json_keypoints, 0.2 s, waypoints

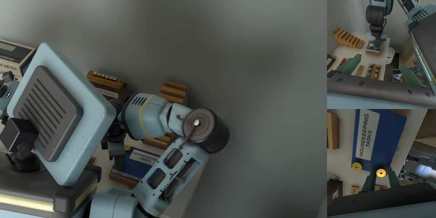R 391 -159 76, -1 -1 -100, -95 -31 1, 32. L 365 61 255, -2 -84 -54, -98 11 -14, 110. Base. Camera -530 -492 1295, 69 14 -71, 20 -98 0
{"right": {"points": [392.4, -157.9, 195.9, 415.9, -151.3, 75.6, 366.8, -167.3, 76.2]}, "left": {"points": [367.1, 162.0, 320.6, 301.3, 68.6, 245.9, 429.2, 54.2, 264.5]}, "base": [0.0, 0.0, 0.000]}

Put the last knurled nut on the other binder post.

{"right": {"points": [393.2, -157.3, 195.9, 411.9, -138.0, 75.5, 372.2, -179.1, 76.3]}, "left": {"points": [367.0, 161.8, 320.5, 301.2, 68.4, 245.8, 429.1, 54.0, 264.4]}, "base": [0.0, -0.1, 0.000]}
